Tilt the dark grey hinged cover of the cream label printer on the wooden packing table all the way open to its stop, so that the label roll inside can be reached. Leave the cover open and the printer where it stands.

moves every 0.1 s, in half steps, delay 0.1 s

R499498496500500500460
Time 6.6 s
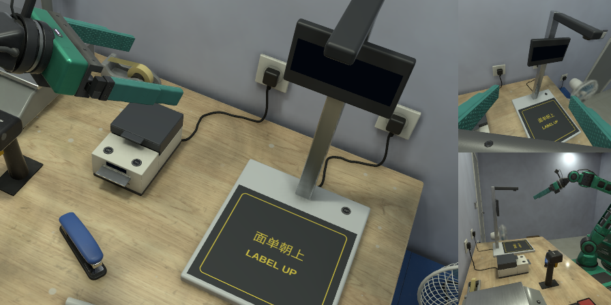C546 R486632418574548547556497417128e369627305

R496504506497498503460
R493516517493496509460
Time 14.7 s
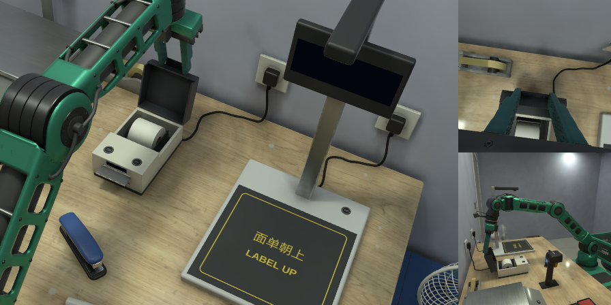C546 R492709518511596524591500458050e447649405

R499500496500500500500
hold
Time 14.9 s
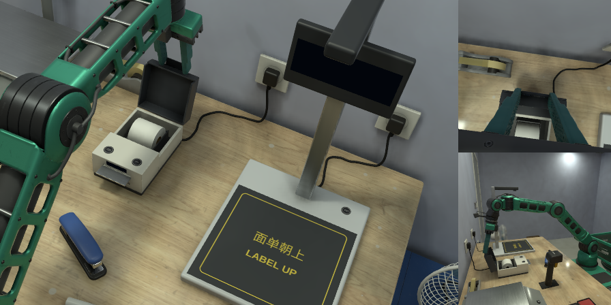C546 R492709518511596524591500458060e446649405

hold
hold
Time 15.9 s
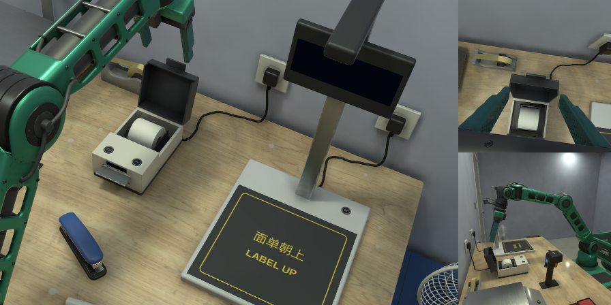C546 R487690507513594530591500458090e440637393

R463454428504500499500
R473470442
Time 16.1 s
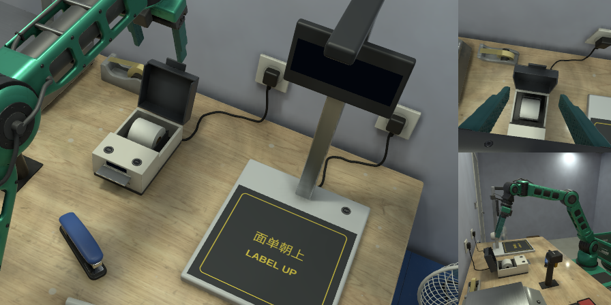C546 R484685499514594532591500459090e434631385

R479482461501500497500
R491492480
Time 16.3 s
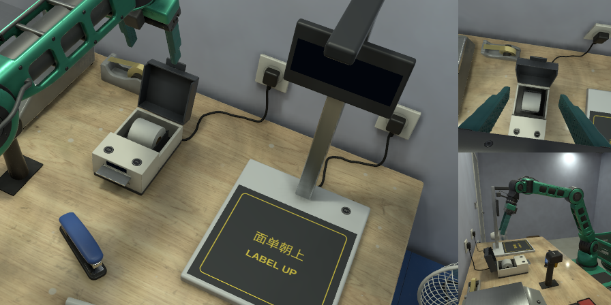C546 R481682494514593533591501459090e429627378

R495496491
hold
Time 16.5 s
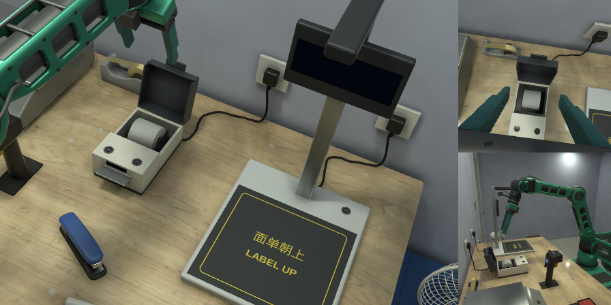C546 R481681492515593533591500459090e427625376

hold
hold
R497498497
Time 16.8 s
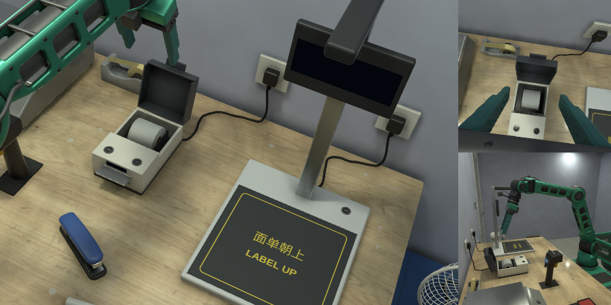C546 R481682492515593533591500459090e427625376

R494498496
hold
R496498495
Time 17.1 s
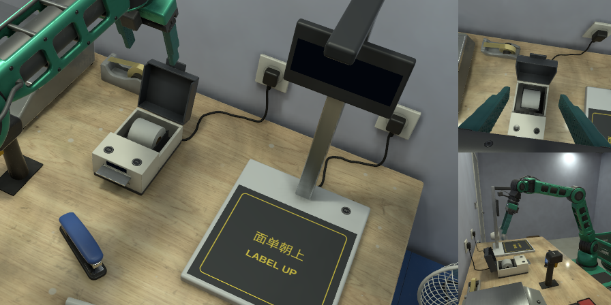C546 R481682492515593533591500459090e427625376

hold
hold
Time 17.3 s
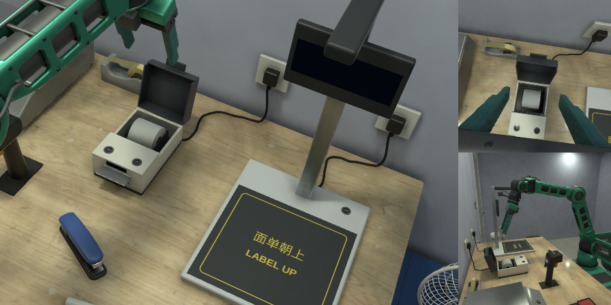C546 R480682492515593533591500459090e427625376

hold
hold
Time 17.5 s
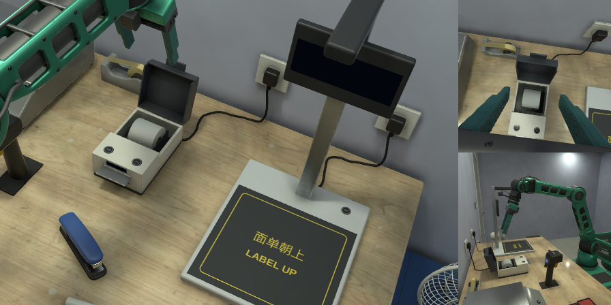C546 R480681492515593533591500459090e427625376

hold
R497498497
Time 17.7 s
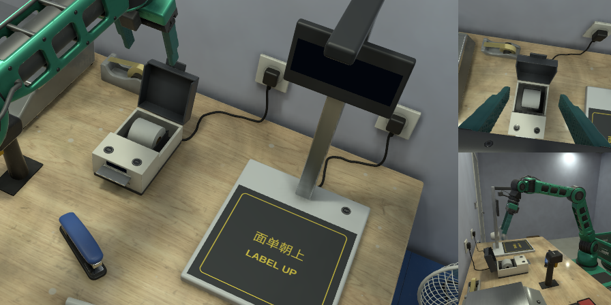C546 R480681492515593533591500459090e427625376

hold
hold
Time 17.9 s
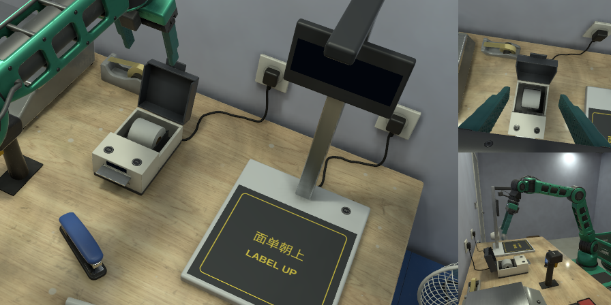C546 R480681492515593533591500459090e427625376

done
